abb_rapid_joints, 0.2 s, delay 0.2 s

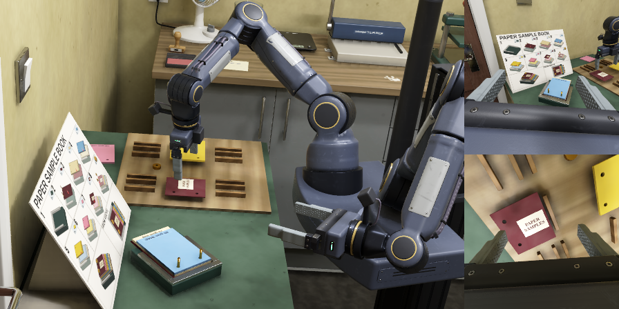R joints 40 44 57 103 -63 81 77, 433 -263 89, -11 -15 -98, -56 -81 19, 110. L joints 52 11 -1 116 72 84 33, 405 326 270, 69 -72 -7, -72 -68 -9, 110. Torso joints 535. Base. Camera 920 1366 966, -32 -84 -44, -95 31 9
T_ROB_R: MoveAbsJ [40.1,43.5,56.8,103.3,-62.7,80.7,77.3], vmax, fine, tool0;
T_ROB_R: g_MoveTo 110.0;
T_ROB_L: MoveAbsJ [52.4,10.8,-0.5,115.9,71.8,84.2,33.3], vmax, fine, tool0;
T_ROB_L: g_MoveTo 110.0;
Set_torso [534.6];
Set_base [0.0,0.0,0.0];

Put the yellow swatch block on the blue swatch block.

T_ROB_R: MoveAbsJ [45.6,36.8,51.7,107.0,-65.3,76.5,99.3], vmax, fine, tool0;
